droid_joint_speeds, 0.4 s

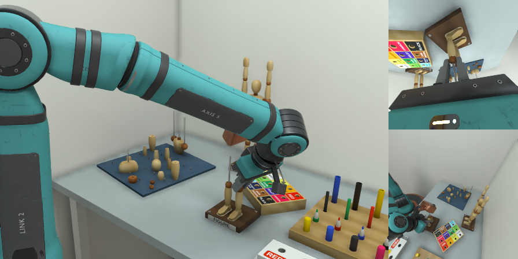R joints 30 -3 119 34 78 -118, 547 -141 103, 13 56 -82, -97 23 0, 17. Camera -200 -627 577, 71 61 -34, 66 -75 2

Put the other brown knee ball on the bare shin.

[0.00, 0.00, 0.00, 0.00, 0.00, 0.00, 0.66]
